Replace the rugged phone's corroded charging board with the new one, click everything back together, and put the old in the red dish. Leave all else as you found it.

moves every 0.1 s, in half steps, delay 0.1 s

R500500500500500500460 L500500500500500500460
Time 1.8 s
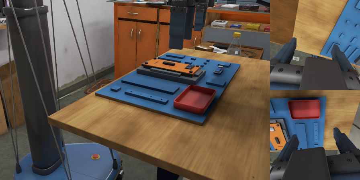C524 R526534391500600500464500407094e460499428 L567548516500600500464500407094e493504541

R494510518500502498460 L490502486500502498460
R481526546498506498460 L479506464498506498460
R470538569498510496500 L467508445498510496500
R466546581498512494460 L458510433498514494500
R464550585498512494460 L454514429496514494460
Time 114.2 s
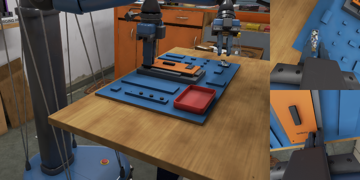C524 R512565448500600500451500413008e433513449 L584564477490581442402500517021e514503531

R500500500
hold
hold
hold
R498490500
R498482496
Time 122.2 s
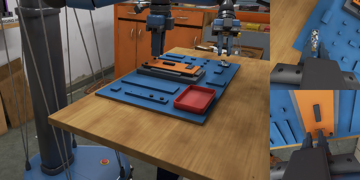C524 R519559452500600500451500413019e440511450 L584564477490581442402500517021e514503531

R490502400
R490500400498502500500
R490498402
R490498402
R490500400
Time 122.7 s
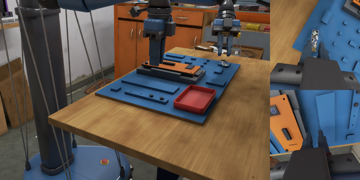C524 R516559424500600500450500413019e440511444 L584564477490581442402500517021e514503531

R492500402
R492500406
R492502414
R493512434
R495522456
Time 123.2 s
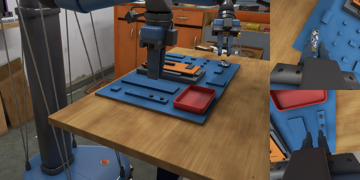C524 R514560400500600500450500413019e443509436 L584564477490581442402500517021e514503531

R497528478
R500530490
R500520498
hold
hold
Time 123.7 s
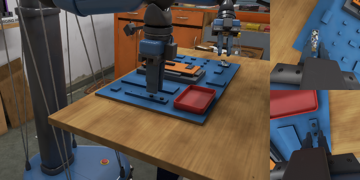C524 R514566397500600500450500413019e443509435 L584564477490581442402500517021e514503531

hold
R500510500
R500520500
R502520500
R502514500
R500506500
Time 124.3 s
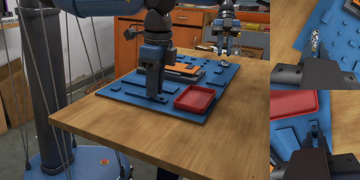C524 R514570397500600500450500413019e444509435 L584564477490581442402500517021e514503531

hold
R498500500500500498482
hold
hold
hold
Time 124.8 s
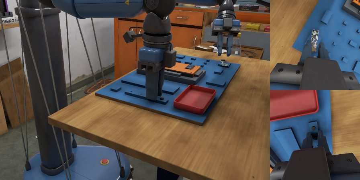C524 R514571397501600500450500413009e443509435 L584564477490581442402500517021e514503531

hold
hold
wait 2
R500488500
R500474502
R504456504
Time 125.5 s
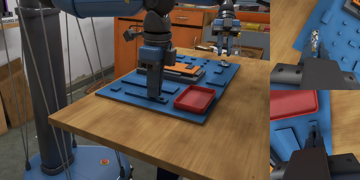C524 R514568397501600500450500413008e443509435 L584564477490581442402500517021e514503531

R510444512
R529454535
R551472559
R562488575
R568496582
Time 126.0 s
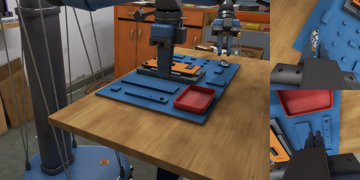C524 R524558409500600499450500413008e449507437 L584564477490581442402500517021e514503531

R568500582
R568500580
R568500580
R566498580
R564498577
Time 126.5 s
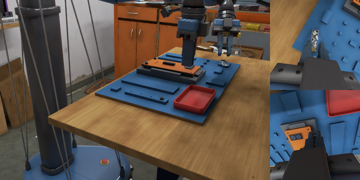C524 R543558431500600499450499413008e464500443 L584564477490581442402500517021e514503531

R558500569
R543508549502498500500
R523514529
R510510512
hold
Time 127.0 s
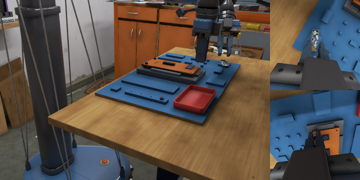C524 R553561443500600500451500413008e474494447 L584564477490581442402500517021e513503531

hold
hold
R498506500
R498514500
R500514500
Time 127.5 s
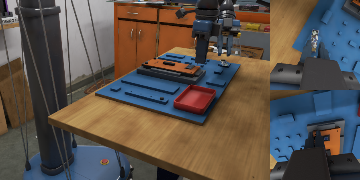C524 R553562443500600500451500413008e474494447 L584564477490581442402500517021e514503531

R500510500
R498510500
R498514502
R500516502
R498518500
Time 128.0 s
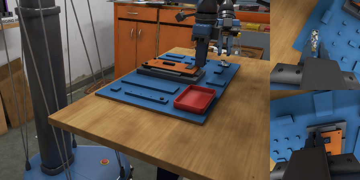C524 R553564443500600500451500413008e474493447 L583564477490581442402501517021e514502531

R498516500
hold
hold
hold
R500504500
R500500500500500500511
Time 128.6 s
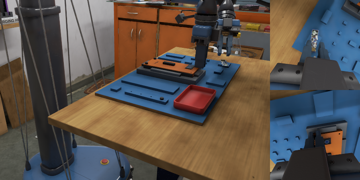C524 R553565443500600500451500413008e474493447 L584564477490581442402500517021e514503531

hold
hold
hold
hold
hold
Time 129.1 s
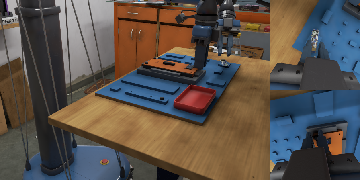C524 R553565443500600500451500413019e474493447 L584564477490581442402500517021e514503531

R500496500
R500490500
R496482498
R484476480
R471474457
R455484435
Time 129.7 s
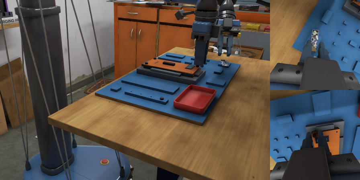C524 R551561440500600500451500413019e470496445 L584564477490581442402500517021e514503531

R446494417
R440500411
R440500411
R442500411
R442500411498502500500
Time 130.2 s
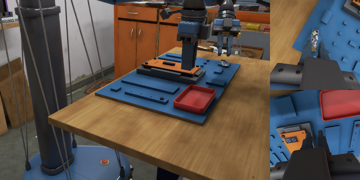C524 R536559417501600501451501413019e457503437 L584564477490581442402500517021e514503531

R442500413
R446502419
R457512435
R469522453500500502500
R483530474
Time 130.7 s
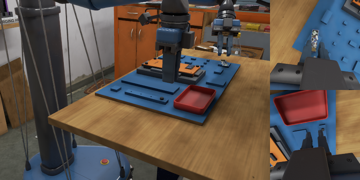C524 R522561396501600500450500413019e450506432 L584564477490581442402500517021e514503531

R492532490
R498520498
R500506500
hold
hold
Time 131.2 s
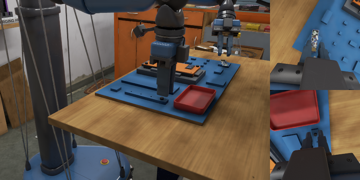C524 R520566393500600500450500413019e450506431 L584564477490581442402500517021e514503531

R500510500 L500508502500502500500
R500520502 L500516502
R500520502 L502518502500502500500
R500514500 L502512502
hold
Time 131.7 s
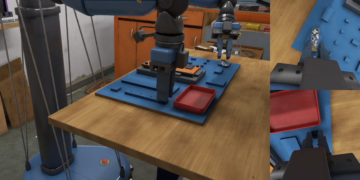C524 R520570393500600500450500413019e450506431 L584568478489581442402500519021e515502531

R500500500 L498500500
R500500500500500500482 L498500500500500500488
hold
hold
hold
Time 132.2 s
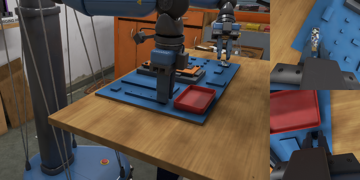C524 R520571393500600500450500413009e450506431 L584568478489581442402500519014e515502531

hold
hold
L500500500500500500494
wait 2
R500488500 L500492500
R500474500 L498484498
R500458504 L490472488
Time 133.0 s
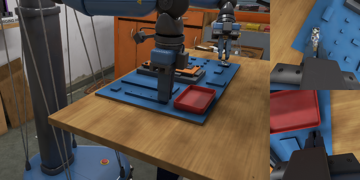C524 R520569393500600500450500413008e450506431 L584567478489581442402500519014e515502531

R504448510 L481462474
R521454532 L461468449
R539470557 L448482429
R550486571 L451492435
R554496577 L467494455
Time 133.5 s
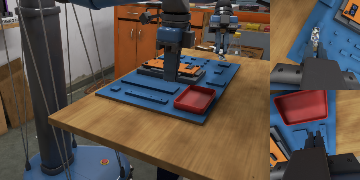C524 R526558402500600500450500413008e454505434 L575560465489581443402500519014e506505528

R556500579 L484496480
R556500579
R554498577500498498500 L500500500
R548500569
R533508549
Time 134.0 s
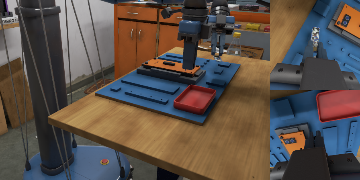C524 R542558424500600499451499413008e464500440 L572559461489581442402500519014e505506527

R517514526
R506512510
hold
hold
hold
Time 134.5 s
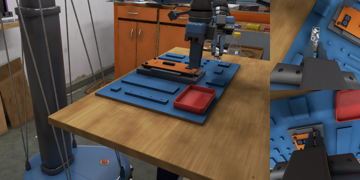C524 R545561429500600500451500413008e466499442 L572559461489581442402500519014e505506527

R500506500
R500512500
R500512500
R498510500
R498510500
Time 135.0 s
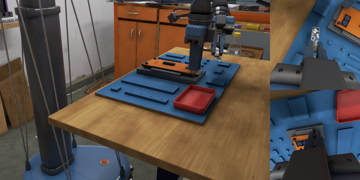C524 R545563429500600500451500413008e466499442 L572559461489581442402500519014e505506527

R500514500
R500516500
R500518500
R500516500
R500514500
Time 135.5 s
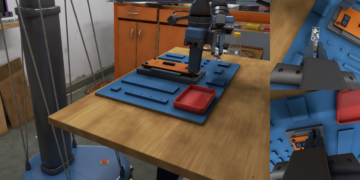C524 R545565429500600500451500413008e467498441 L571559461489581442402500519014e505506527

hold
hold
R500504500
R500500500500500500513
hold
hold
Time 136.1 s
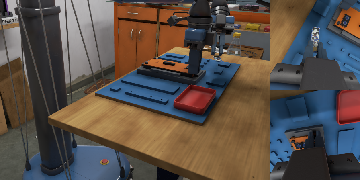C524 R545565429500600500451500413008e467499442 L572559461489581442402500519014e505506527

hold
hold
hold
R500498500
R500490500
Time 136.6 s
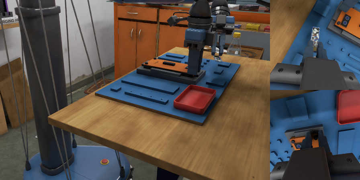C524 R545565429500600500451500413021e467499442 L572559461489581442402500519014e505506527

R496480500
R480468500
R460462495500500500540 L496498496
R443470477 L485496472
R431482456 L469494443
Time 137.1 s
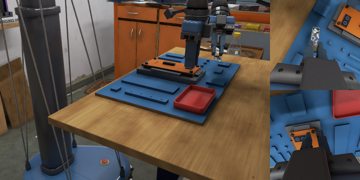C524 R540558428501600500451500413021e459503442 L571559460489581442402500519014e505506527

R425492442 L458492423
R423498436 L454492413
R423500436 L454494411
R425498438 L454496411
R427496440 L456498411
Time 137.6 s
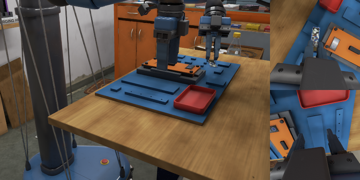C524 R519556412501600500451501413061e443510439 L559558438489581443402500519014e502505518

R431498442 L458502411
R445500455 L460504409
R463500469 L460506409
R482500484 L460512409500502500500
L464516415500506500500
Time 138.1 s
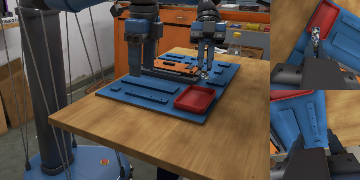C524 R504555400501600500451500413061e435511439 L547559412489581443402500519014e503499504

R500498500 L474514433
L483510456498502500500
L490504480498502500500
hold
hold
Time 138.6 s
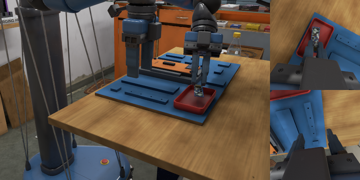C524 R504555399500600500451500413061e436511439 L542562399487581443403500522014e504493496

hold
L500508502
L498518502
L498524500
L498526500
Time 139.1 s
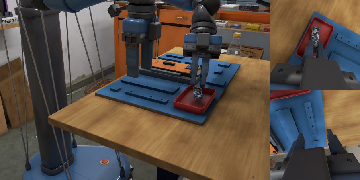C524 R504555400500600500451500413061e436511439 L541565399487581442403500522014e505492495

L500522502
L500514502
hold
hold
L500500500502500500510
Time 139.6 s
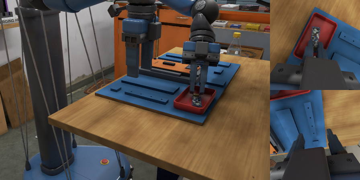C524 R504555400500600500451500413061e436511439 L541569400487581442403500522014e506491493

L500500500502500500508
hold
hold
hold
hold
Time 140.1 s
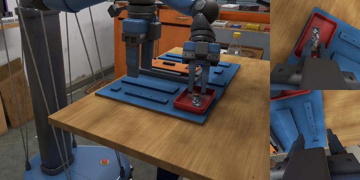C524 R504555400500600500451500413061e436511439 L541569400487581443403500522022e506491493

L498496500
L498476502
L496454506
L499448524
L503454550500500500538
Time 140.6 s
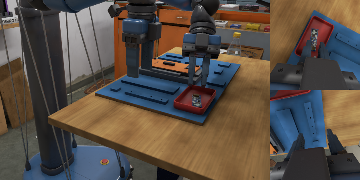C524 R504555399500600500451500413061e436511439 L541561402487581443403500522022e503496498

L510464576
L514474594
L516482604502498502500
L516488606506496500500
L514492606512492498500
